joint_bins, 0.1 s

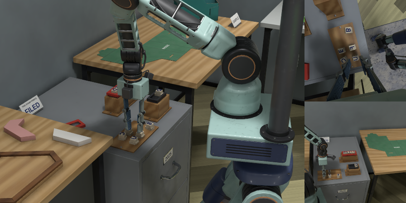R joints -5 55 -43 119 67 37 21, 380 -214 789, -1 -1 -100, -96 29 1, 35. Torso joints 379. Base. Camera 40 1317 1694, 16 -87 -46, -98 -18 0

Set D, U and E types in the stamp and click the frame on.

127 128 128 129 130 128 126 65 128 128 128 128
